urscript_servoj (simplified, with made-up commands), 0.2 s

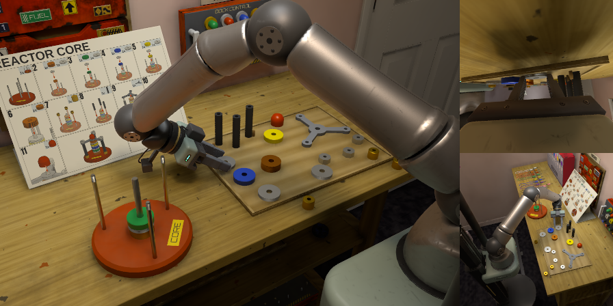R joints -32 55 6 79 -36 94 -25, 499 182 884, -19 -79 -58, 97 -23 0, 43. Torso joints 500. Base. Camera -211 582 1479, 70 -42 -58, -51 -86 1
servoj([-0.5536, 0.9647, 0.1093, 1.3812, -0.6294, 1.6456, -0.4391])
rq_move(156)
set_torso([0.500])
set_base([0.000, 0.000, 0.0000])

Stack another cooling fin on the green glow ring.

servoj([-0.5548, 0.9456, 0.1100, 1.3853, -0.6273, 1.6585, -0.4461])
rq_move(177)
